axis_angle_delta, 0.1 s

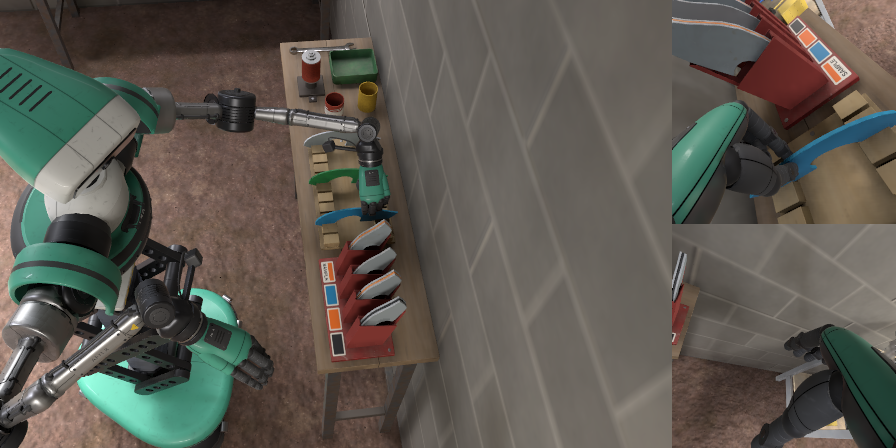R 368 -332 1248, 0 0 -100, 98 -21 0, 96, tips 15 -12 123, 21 106 124, 4 106 125, -13 107 122, -28 104 102. L 603 215 906, 2 1 -100, -19 98 1, 0, tips 15 -39 124, 17 -53 126, 7 -44 71, -10 -40 63, -21 -39 57. Base. Camera 524 -739 2384, 0 52 -85, 100 5 4

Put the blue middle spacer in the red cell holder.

right position: 0.0 0.0 0.0
left position: -0.2 -0.2 3.4; rotation: 0.13 -0.99 -0.01 1.5; thumb: 0.1 -1.0 -0.3; index: 0.2 1.1 -0.4; middle: 0.0 0.0 -0.3; ring: 0.0 0.0 -0.2; little: 0.1 -0.1 -0.2
base: 0.0 0.0 0.0
